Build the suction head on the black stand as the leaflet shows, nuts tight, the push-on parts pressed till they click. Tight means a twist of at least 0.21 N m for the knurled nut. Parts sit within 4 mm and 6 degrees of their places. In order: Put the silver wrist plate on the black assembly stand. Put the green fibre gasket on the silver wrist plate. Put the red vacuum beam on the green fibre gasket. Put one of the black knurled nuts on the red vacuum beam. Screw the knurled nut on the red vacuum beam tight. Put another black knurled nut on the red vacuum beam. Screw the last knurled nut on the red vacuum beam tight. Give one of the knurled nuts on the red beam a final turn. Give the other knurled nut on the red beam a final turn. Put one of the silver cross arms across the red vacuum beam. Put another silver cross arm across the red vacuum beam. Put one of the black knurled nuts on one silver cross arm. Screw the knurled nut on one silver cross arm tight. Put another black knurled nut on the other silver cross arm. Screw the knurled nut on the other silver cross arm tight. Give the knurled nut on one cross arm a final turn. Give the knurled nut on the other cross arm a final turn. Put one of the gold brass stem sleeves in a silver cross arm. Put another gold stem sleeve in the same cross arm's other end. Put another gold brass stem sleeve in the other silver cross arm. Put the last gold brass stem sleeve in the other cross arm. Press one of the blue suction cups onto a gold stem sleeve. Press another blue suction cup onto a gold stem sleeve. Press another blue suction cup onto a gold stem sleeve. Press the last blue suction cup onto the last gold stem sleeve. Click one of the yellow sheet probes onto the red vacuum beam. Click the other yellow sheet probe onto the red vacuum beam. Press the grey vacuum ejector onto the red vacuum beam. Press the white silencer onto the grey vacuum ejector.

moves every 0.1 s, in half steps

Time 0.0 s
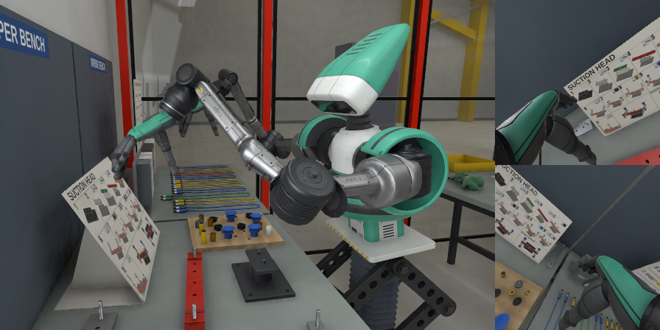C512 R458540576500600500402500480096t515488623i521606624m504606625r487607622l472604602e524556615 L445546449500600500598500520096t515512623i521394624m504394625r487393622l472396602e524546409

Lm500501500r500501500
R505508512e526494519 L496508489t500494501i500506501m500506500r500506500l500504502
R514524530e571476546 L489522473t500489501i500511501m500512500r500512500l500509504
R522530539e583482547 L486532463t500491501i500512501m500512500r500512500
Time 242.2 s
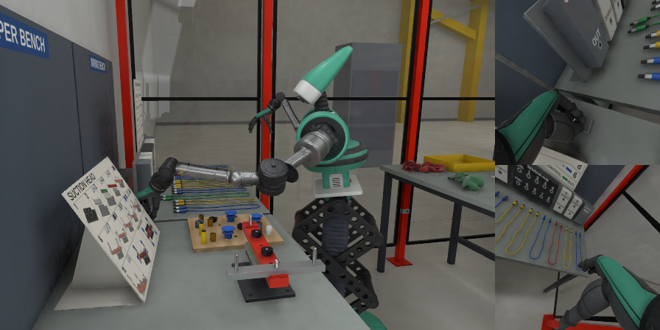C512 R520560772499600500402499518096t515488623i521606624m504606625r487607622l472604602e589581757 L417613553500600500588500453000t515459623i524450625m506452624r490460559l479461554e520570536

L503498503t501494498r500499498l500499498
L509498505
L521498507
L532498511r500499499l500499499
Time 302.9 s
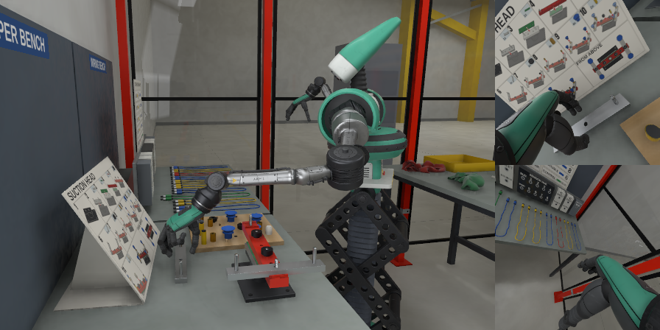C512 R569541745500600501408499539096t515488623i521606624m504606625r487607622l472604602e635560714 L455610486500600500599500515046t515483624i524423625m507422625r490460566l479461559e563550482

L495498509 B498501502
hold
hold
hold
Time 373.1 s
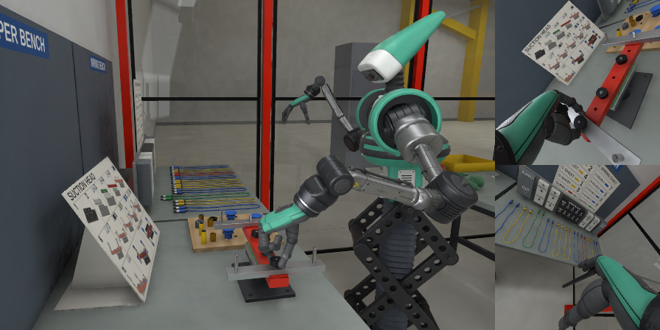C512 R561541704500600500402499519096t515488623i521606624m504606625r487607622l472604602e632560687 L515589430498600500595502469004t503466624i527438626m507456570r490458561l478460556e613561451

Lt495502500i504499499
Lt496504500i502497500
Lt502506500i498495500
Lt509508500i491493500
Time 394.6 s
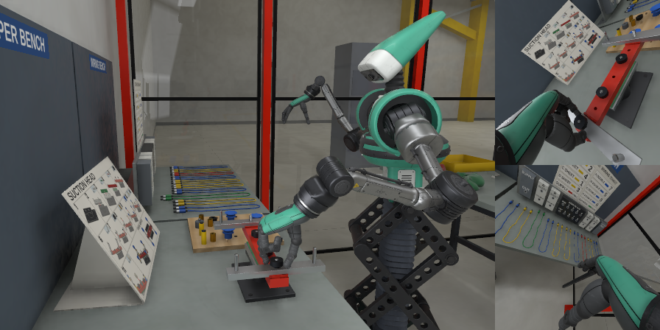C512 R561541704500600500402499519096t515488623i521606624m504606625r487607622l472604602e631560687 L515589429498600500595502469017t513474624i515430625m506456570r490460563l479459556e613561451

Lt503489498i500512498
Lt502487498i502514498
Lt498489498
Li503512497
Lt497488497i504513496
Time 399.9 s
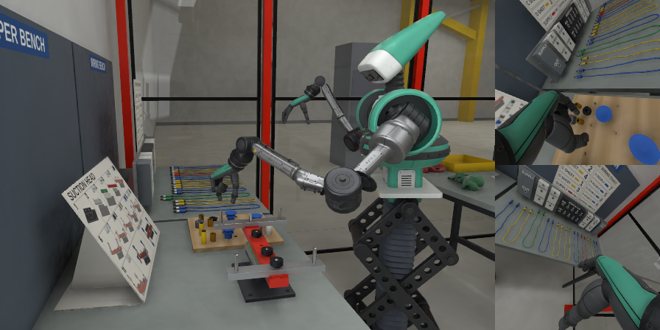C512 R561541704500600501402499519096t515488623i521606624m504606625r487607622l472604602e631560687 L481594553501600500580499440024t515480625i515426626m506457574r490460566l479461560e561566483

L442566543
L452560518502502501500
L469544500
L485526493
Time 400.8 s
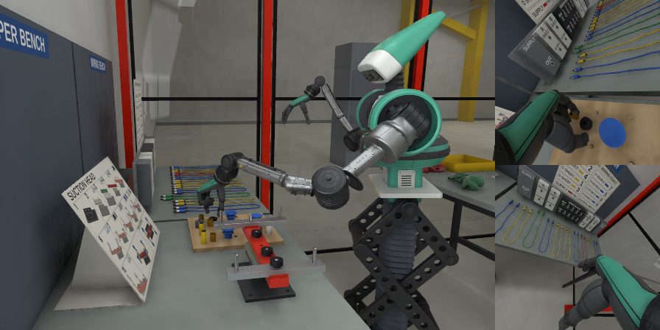C512 R561541704500600500402499519096t515488623i521606624m504606625r487607622l472604602e631560687 L471607558500600500579500438024t515480625i515426626m506457574r490460566l479461560e557567494

hold
L499512502
L496526505
L498532506
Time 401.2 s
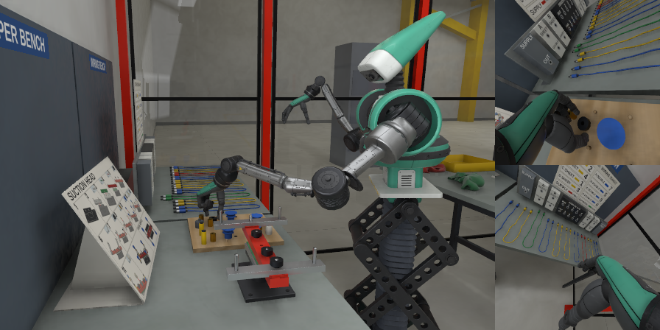C512 R561541704500600500402499519096t515488623i521606624m504606625r487607622l472604602e631560687 L471610559500600500579500438024t515480625i515426626m506457574r490460566l479461560e557568495

L499528502
L500516500
hold
hold
Lt500494500i500507500
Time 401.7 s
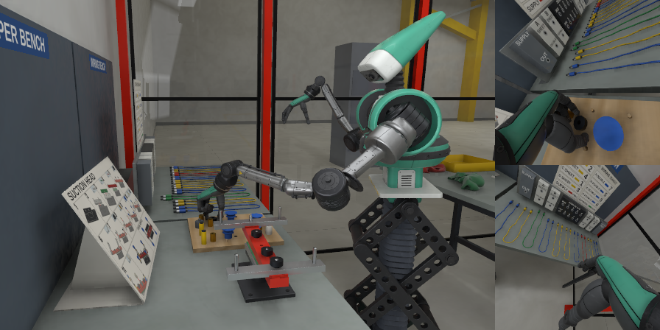C512 R561541704499600500402499519096t515488623i521606624m504606625r487607622l472604602e631560687 L471613559500600500579500438024t515480625i515426626m506457574r490460566l479461560e558569495

Lt500488500i500512500
Lt500495499i500506499
Lt501490498i501510497m500500497r500500497l500499498
Lt501490497i502511497l501500497
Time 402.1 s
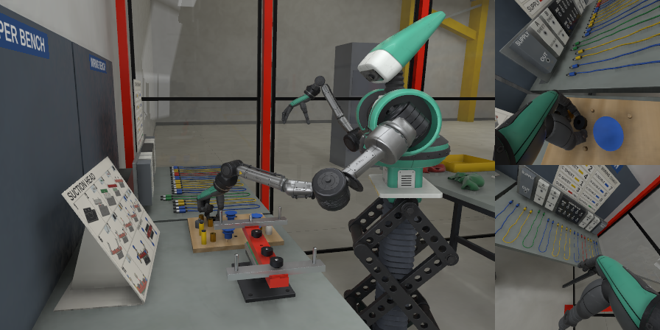C512 R561541704500600500402499519096t515488623i521606624m504606625r487607622l472604602e631560687 L471613559500600500579500438014t515474624i515432626m506457574r490460566l479461560e558569495

Lt501491498i501508498m500500497r500500497l501499497
L501496498t500496499i500503499m500500497r500500497l501499497
L501478496m500500497r500500497
L505456491500498500500m500500497r500499498l500500498
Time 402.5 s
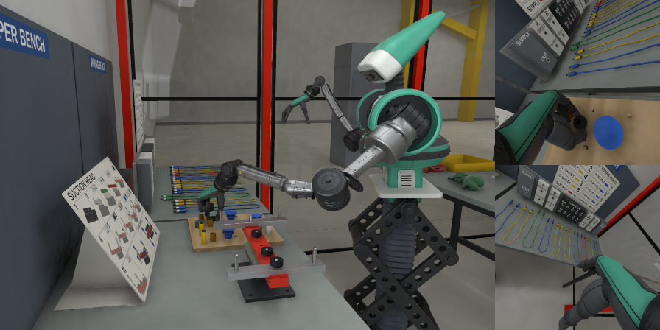C512 R561541704500600500402499519096t515488623i521606624m504606625r487607622l472604602e631560687 L471612559500600500579500439013t515473624i515433625m506456569r490460561l479460555e558569495

L513432475500494500500
L524420458500490500500
L530418444500490500500i501505499
L534420437500488500500t501494499i501506499
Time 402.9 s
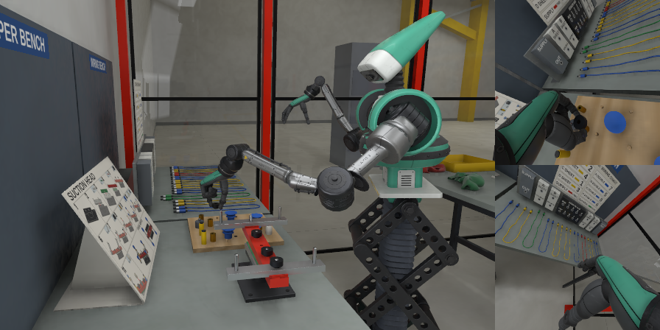C512 R561541704500600500402499519096t515488623i521606624m504606625r487607622l472604602e631560687 L475597551499600500582500443013t515473624i515433625m507456567r491459560l479460554e560566486

L537424432500488500500t501493499i501507499m500499499r499499499l500499499
L539426431500488497500t501492499i501508499m500499498r499499498
L541432428500488497500t501492498i501509498m500500497r500499497l500499498
L541434425500488497500t501491498i501510498m500500497e531466437
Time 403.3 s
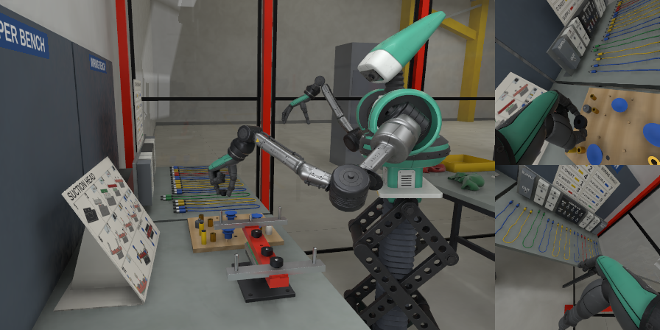C512 R561541704500600500402499519096t515488623i521606624m504606625r487607622l472604602e631560687 L481583538499600500587501450013t515472624i515433625m507456566r490458559l478459553e565561473

L542440421500488497500r500499498l500499498
L543444419500488500500m500499499
L547454414500488500500m500499499
L547464414500488497500
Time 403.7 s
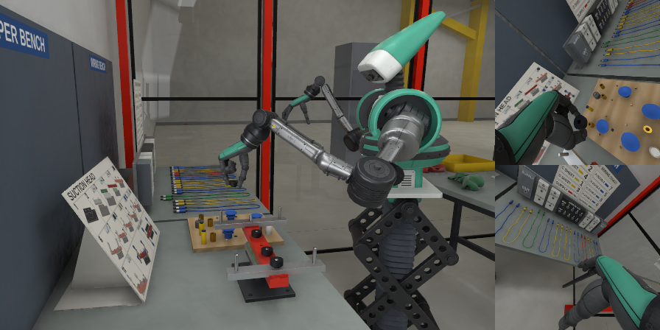C512 R561541704500600500402499519096t515488623i521606624m504606625r487607622l472604602e631560687 L490571522499600500591501458013t515472624i515434626m507455563r490457556l478458551e574554459

L541484422500490497500
L536502431500492497500e568438445
L531514440501492498500t501492498i501508498
L525538453500492500500t501495499i501505499m500500501e559464469
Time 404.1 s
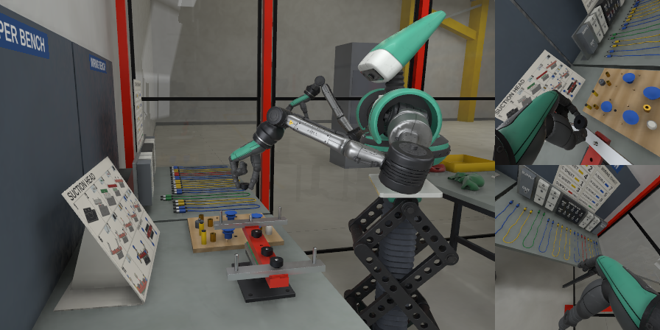C512 R561541704500600500402499519096t515488623i521606624m504606625r487607622l472604602e632560687 L498569506500600500594500465013t515472624i515434626m507455563r490457556l478458551e589541447

L522564464498492499500t500496499i500504499m500501502r500501501l501501502e547520490
L515568476498494499500m500501503r500501502e533542501
L506556487m500501503r500501503l501501502e520530504
L501534496i501504499l500501502
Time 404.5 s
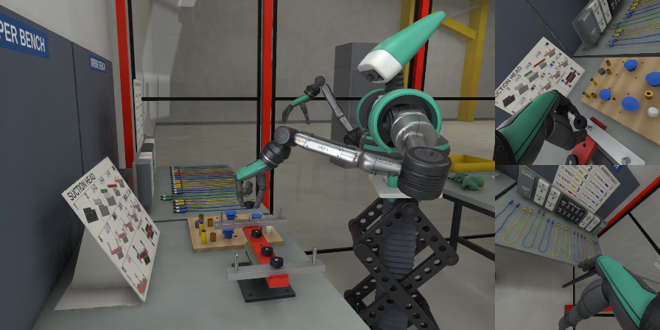C512 R561541704500600500402499519096t515488623i521606624m504606625r487607622l472604602e631560687 L502582499500600500595500469013t515473624i515433625m507456565r490458559l479459553e596546446

L501514498m500500502
hold
hold
hold
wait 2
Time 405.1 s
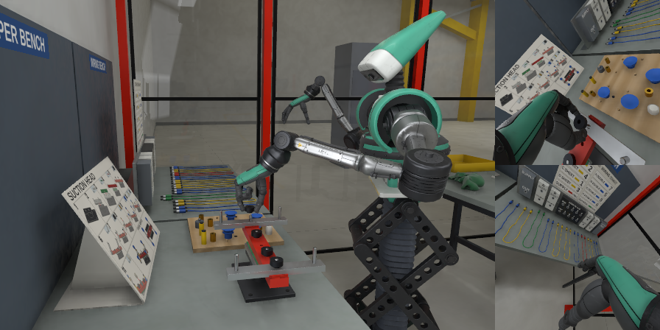C512 R561541704500600500402499519096t515488623i521606624m504606625r487607622l472604602e632560687 L502584499500600500595500469013t515473624i515433625m507456567r490459560l478460554e596547447

hold
L503502500
L503504500
L504506498
L504506498502500501500
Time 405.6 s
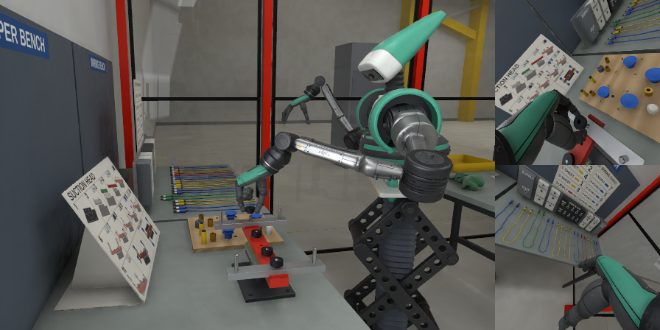C512 R561541704500600500402499519096t515488623i521606624m504606625r487607622l472604602e632560687 L503584498500600500595500469013t515473624i515433625m507456567r490459560l478460554e597547447

L503506500
L500504500
L500504500
L500504500
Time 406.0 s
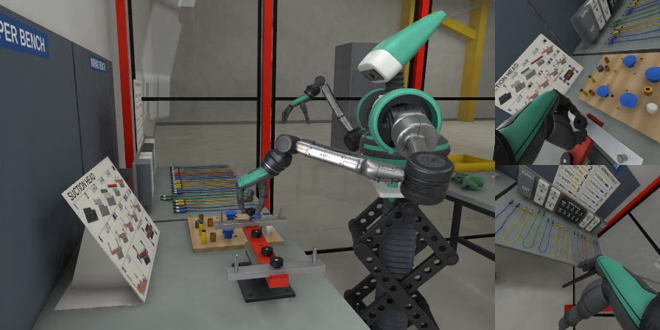C512 R561541704500600500402499519096t515488623i521606624m504606625r487607622l472604602e632560687 L503585498499600500595501469013t515473624i515433625m507456567r490459560l478460554e598549447

L500506500
L500506500
L500506500
L500508500
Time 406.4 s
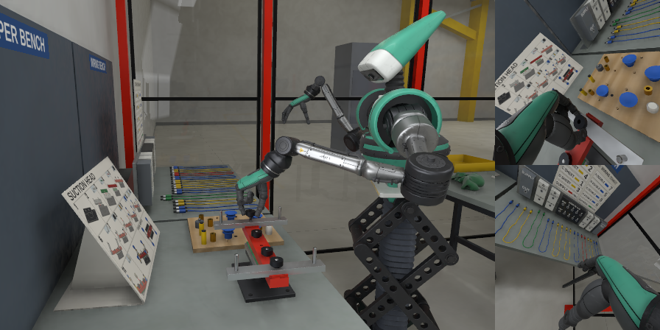C512 R561541704500600500402499519096t515488623i521606624m504606625r487607622l472604602e632560687 L503587498499600500595501469013t515473624i515433625m507456567r490459560l478460554e598549447

L500508500
L500508500
L500506500
L500506500
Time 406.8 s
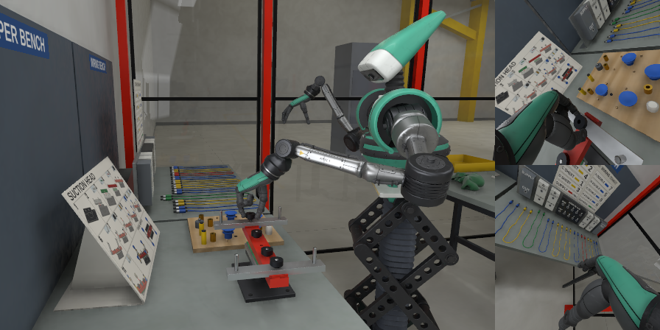C512 R561541704500600500402499519096t515488623i521606624m504606625r487607622l472604602e632560687 L503589498499600500595501469013t515473624i515433625m507456567r490459560l478460554e598550447

L500504500
L500504500
L500500500t501495499i500505499
hold
hold
Li501505499m500500499
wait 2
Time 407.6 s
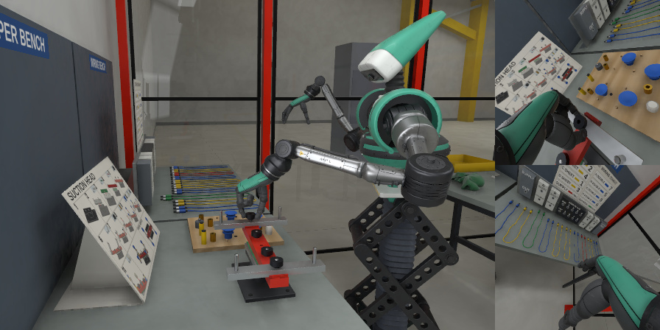C512 R561541704500600500402499519096t515488623i521606624m504606625r487607622l472604602e632560687 L503589498499600500595501469013t515473624i515433625m507456566r490459560l478460554e598550447

Lm500500502r500500501l500500501
Lt500504500i500496500m500500503r500500502l500500502
Lt500505500i500495500m500500504r500500503l500500502
Ll500500502
Lm500500502r500500502l501500502
Lm500500502r500500502
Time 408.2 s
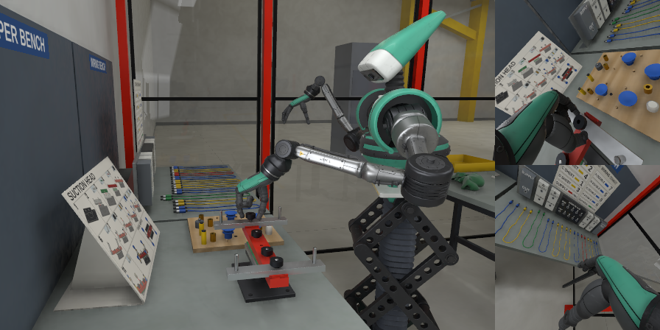C512 R561541704500600500402499519096t515488623i521606624m504606625r487607622l472604602e632560687 L503589498499600500595501469020t515477624i515428625m507456571r490459563l479460558e598550447

Lt500499500i500501500l500500501
Lt500494499i500506499m500500502l500500501
Lt501488498i501512498r500500501
Lt501486498i501514498l500500501
Lt498488498i502512498
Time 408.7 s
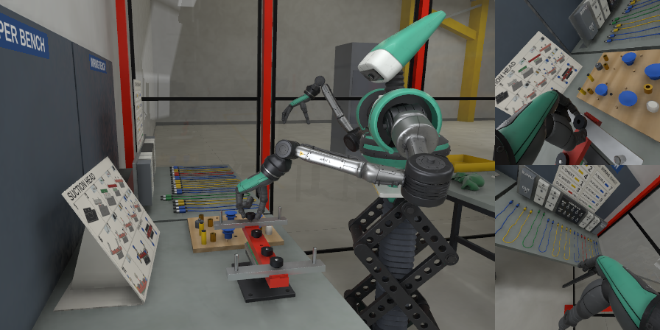C512 R561541704500600500402499519096t515488623i521606624m504606625r487607622l472604602e632560687 L503589498499600500595501469013t515472624i515434625m507456573r490459565l478460559e598550447

Lr500500501
Lt497488497i504512497
Lt497487497i505512496m500499501
Lt496486497i505513496
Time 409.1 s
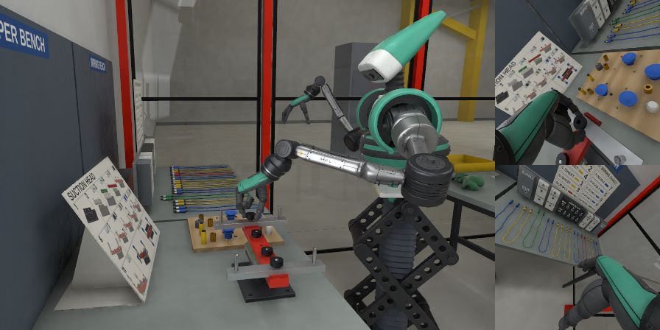C512 R561541704500600500402499519096t515488623i521606624m504606625r487607622l472604602e632560687 L503589498499600500595501469012t511472624i518434625m507456573r490459566l478460559e598550447

Lt497485498i504513497l501500501
Lt498485498i502514497
Lt500485498i501514497
hold
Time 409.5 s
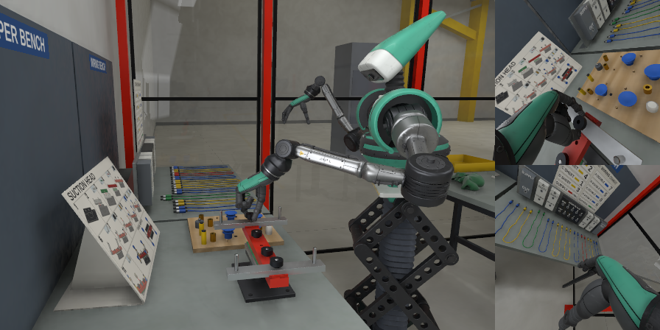C512 R561541704499600500402499519096t515488623i521606624m504606625r487607622l472604602e632560687 L503589499499600500595501469004t502466624i527438625m507455574r490459566l479460560e598550447

Lt496500500i503501500
Lt495503500i504498500
Lt495504500i504497500
Lt501506500i500495500
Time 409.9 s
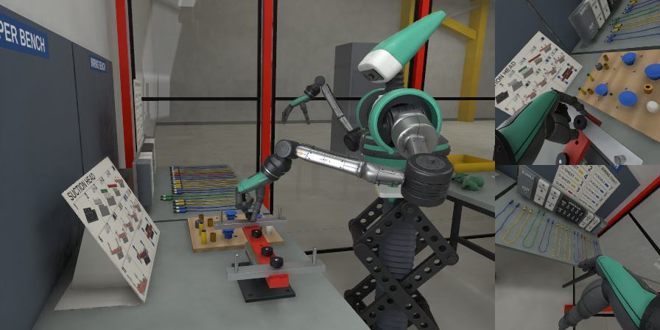C512 R561541704500600500402499519096t515488623i521606624m504606625r487607622l472604602e632560687 L503589498499600500595501469006t497468624i532438625m507455574r490459566l479460560e598550447

Lt508508500i492492500
Lt515508500i486492500
Lt515506500i486495500
Lt510500500i492501500
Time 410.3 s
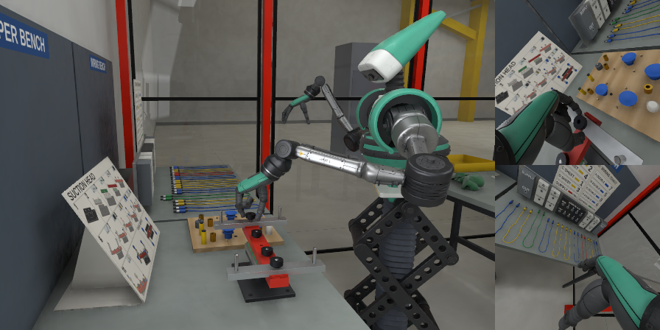C512 R561541704500600500402499519096t515488623i521606624m504606625r487607622l472604602e631560687 L503589498499600500595501469018t508475624i521429626m507455574r490459566l479460560e598550447

Lt504492499i497509499
Lt502486498i500514498
Lt498487497i501513497
Li502511497
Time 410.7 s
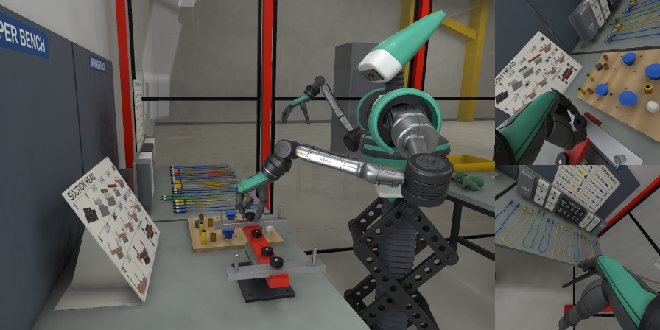C512 R561541704500600500402499519096t515488623i521606624m504606625r487607622l472604602e632560687 L503589498499600500595501469012t515472624i515434625m507455574r490459566l479460560e598550447

Lt497489498i503511497
Lt497488498i504511497
Lt497487498i505512497
Lt497486497i505513496
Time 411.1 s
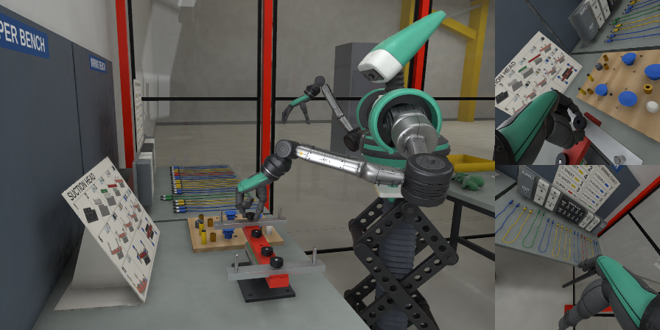C512 R561541704500600500402499519096t515488623i521606624m504606625r487607622l472604602e632560687 L503589499499600500595501469010t510470624i520435626m507455574r490459566l479460560e598550447

Lt497486497i503513496
Lt498486498i501514496
Lt500486499i500514497
Lt496498500i504503500
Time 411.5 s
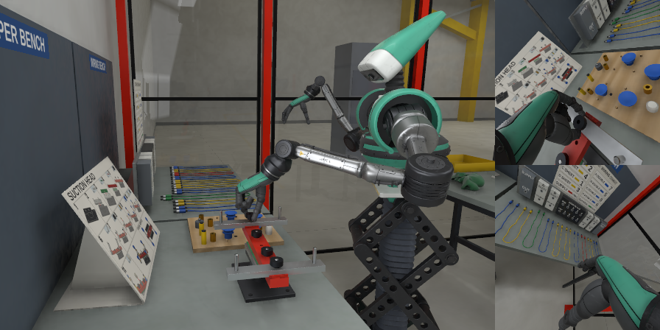C512 R561541704500600500402499519096t515488623i521606624m504606625r487607622l472604602e632560687 L503589499499600500595501469004t502466624i528439625m507455574r490459566l479460560e598550447

Lt495501500i504499500
Lt494503500i504497500
Lt498505500i501496500
Lt505507500i495493500
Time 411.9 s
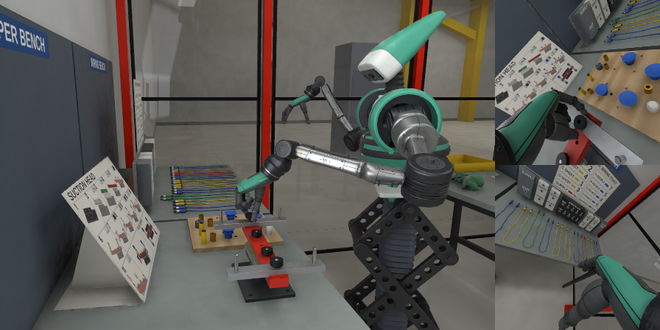C512 R561541704500600500402499519096t515488623i521606624m504606625r487607622l472604602e631560687 L503589498499600500595501469007t496468624i532437625m507455574r490459566l479460560e598550447

Lt513509500i488492500
Lt516507500i485494500
Lt512503499i489499499
Lt506495499i495506499
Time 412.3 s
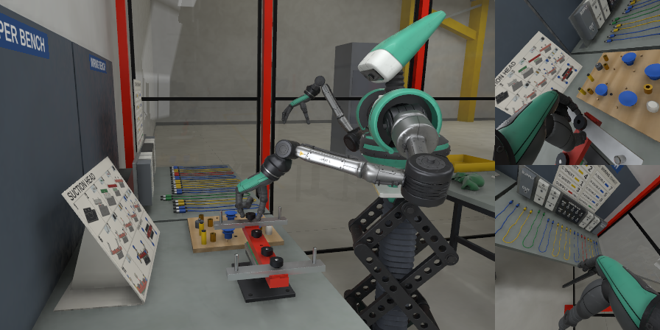C512 R561541704500600500402499519096t515488623i521606624m504606625r487607622l472604602e632560687 L503589498499600500595501469019t513476624i517429625m507455574r490459566l479460560e598550447

Lt502488498i499512498
Lt502486498i501513498
Lt498489498i502511498
Li503511497
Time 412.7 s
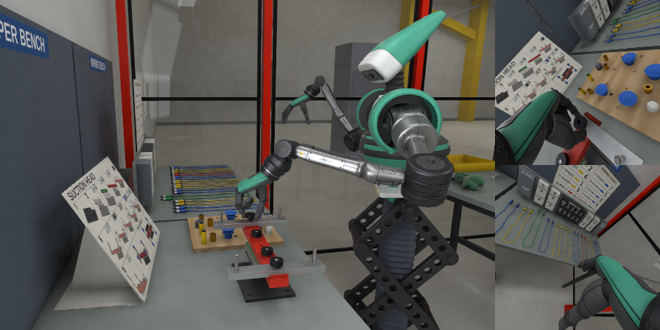C512 R561541704500600500402499519096t515488623i521606624m504606625r487607622l472604602e632560687 L503589498499600500595501469012t514471624i515434625m507455574r490459566l479460560e598550447

Lt497489497i504511497
Lt496488497i504512497
Lt496487498i504512497
Lt497486498i504513497
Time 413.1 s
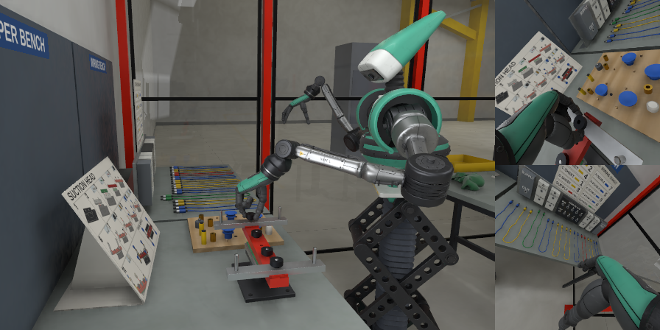C512 R561541704500600500402499519096t515488623i521606624m504606625r487607622l472604602e632560687 L503589499499600500595501469010t509470624i521435625m507455574r490459566l479460560e598550447

Lt498485498i503514497
Lt499485498i501514497
Li499514496
Lt495500500i503501500
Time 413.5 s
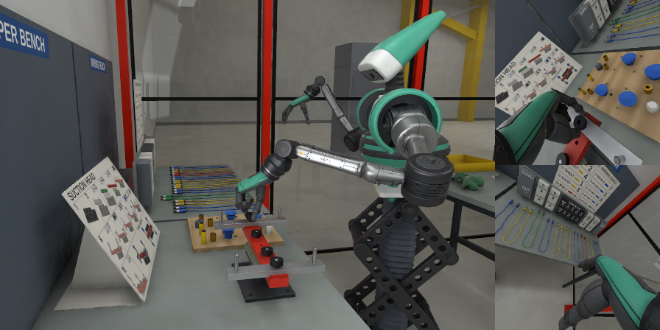C512 R561541704499600500402499519096t515488623i521606624m504606625r487607622l472604602e632560687 L503589499499600500595501469003t501465624i528439626m507455574r490459566l479460560e598550447

Lt495503500i505498500
Lt496504500i503497500
Lt502507500i498494500
Lt510508500i491492500
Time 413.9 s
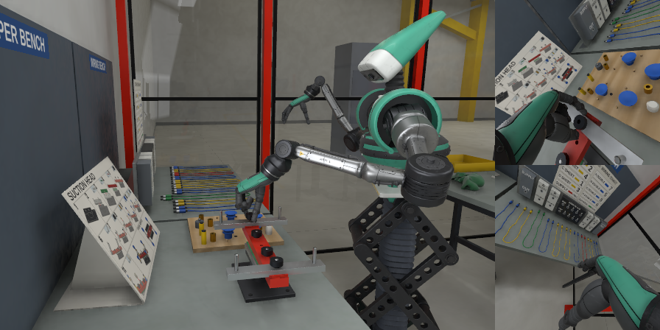C512 R561541704500600500402499519096t515488623i521606624m504606625r487607622l472604602e631560687 L503589498499600500595501469009t497469624i532436626m507455574r490459566l479460560e598550447

Lt515508500i485493500
Lt514504499i487497499
Lt508498499i492503499
Lt504491498i498509498
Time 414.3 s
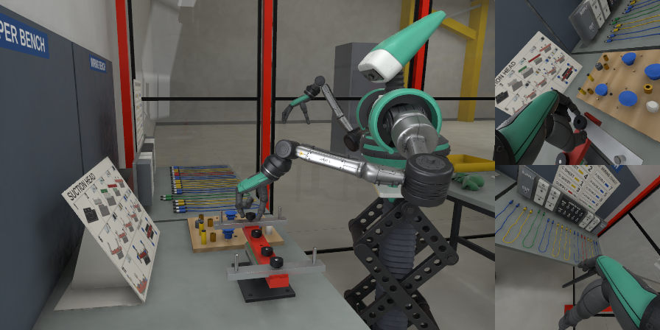C512 R561541704500600500402499519096t515488623i521606624m504606625r487607622l472604602e632560687 L503589498499600500595501469017t514475624i516430625m507455574r490459566l479460560e598550447

Lt502487498i501513498
Lt499489498i502512498
Lt498489498
Lt497489497i503512497
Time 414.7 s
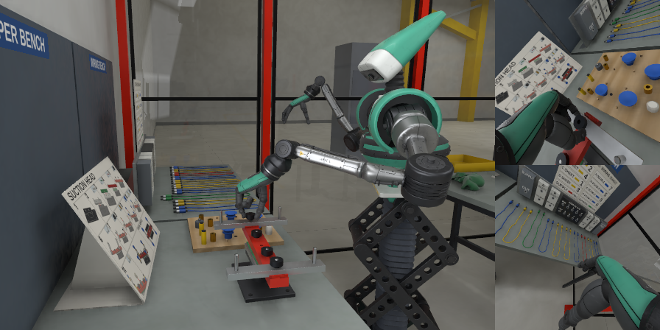C512 R561541704500600500402499519096t515488623i521606624m504606625r487607622l472604602e632560687 L503589498499600500595501469012t514471624i516434625m507455574r490459566l479460560e598550447

Lt496488498i504512497
Lt496487498i505513497
Lt496486498i505513497
Lt497485497i503514496
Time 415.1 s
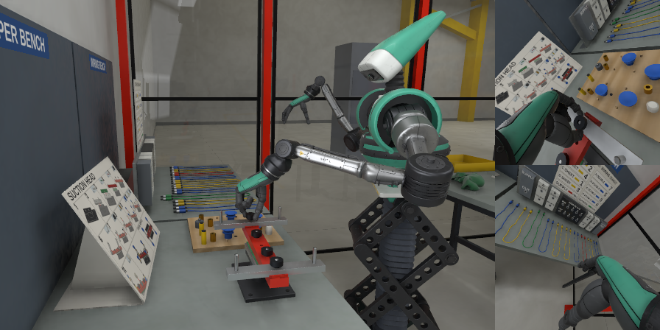C512 R561541704500600500402499519096t515488623i521606624m504606625r487607622l472604602e632560687 L503589499499600500595501469008t506469624i524436626m507455574r490459566l479460560e598550447

Lt499485498i502514496
Lt501486498i500514496
Lt496499500i503503500
Lt495502500i504499500
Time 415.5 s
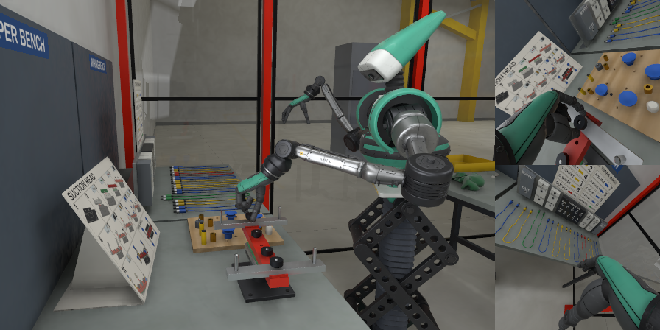C512 R561541704500600500402499519096t515488623i521606624m504606625r487607622l472604602e632560687 L503589498499600500595501469004t500466624i530439626m507455574r490459566l479460560e598550447

Lt495503500
Lt499505500i500496500
Lt507508500i493493500
Lt514509500i487492500
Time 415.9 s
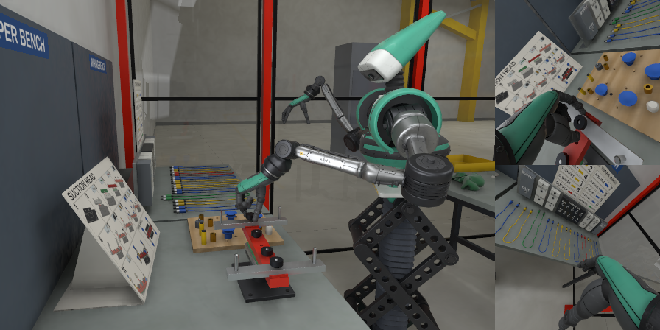C512 R561541704500600500402499519096t515488623i521606624m504606625r487607622l472604602e632560687 L503589498499600500595501469013t502472624i528433625m507455574r490459566l479460560e598550447

Lt515507500i485494500
Lt510501500i490499500
Lt505493499i496507499
Lt502487498i500513498
